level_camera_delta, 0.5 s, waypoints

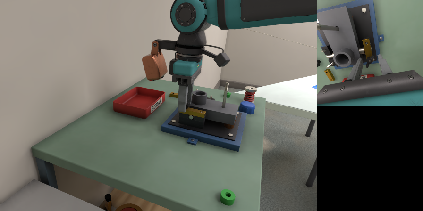R 80 257 561, 0 100 -1, -36 0 -93, 44. Camera 1190, 2 43 90, 100 -4 0

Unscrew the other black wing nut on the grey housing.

R500500500501643500500
